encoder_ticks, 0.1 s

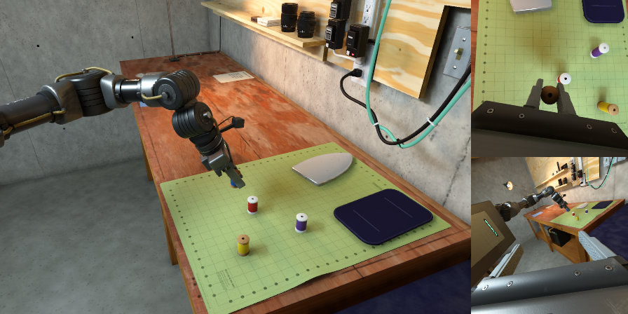R joints 65 43 -48 102 -49 45 -108, 487 -100 1161, -25 96 -10, 96 24 -11, 110. L joints 52 86 -45 86 -71 -19 -62, 472 726 982, 42 28 -86, 55 -83 0, 26. Torso joints 730. Camera 768 69 1489, -36 78 -52, 91 41 -2
2791,2540,1502,3213,1487,2565,818,110,2645,3028,1535,3031,1240,1836,1345,26,730

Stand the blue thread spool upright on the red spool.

2790,2540,1502,3213,1488,2565,818,110,2645,3026,1535,3030,1240,1835,1344,0,730
